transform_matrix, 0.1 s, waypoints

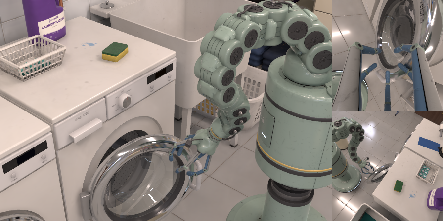R 386 -90 564, 48 -27 -83, -46 -89 3, 68, tips 0 -40 191, 38 -12 192, 23 32 192, -24 33 192, -39 -13 191. Camera 574 1117 1618, -9 -82 -56, -100 10 1
matrix: 0.748 -0.458 0.480 0.386 -0.367 -0.889 -0.275 -0.090 0.552 0.029 -0.833 0.564; gripper: 0.068; thumb: 0.000 -0.040 0.191; index: 0.038 -0.012 0.192; middle: 0.023 0.032 0.192; ring: -0.024 0.033 0.192; little: -0.039 -0.013 0.191

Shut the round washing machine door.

matrix: 0.753 -0.441 0.489 0.402 -0.369 -0.897 -0.241 -0.155 0.545 0.001 -0.839 0.561; gripper: 0.069; thumb: 0.000 -0.041 0.192; middle: 0.024 0.033 0.192; little: -0.039 -0.012 0.191
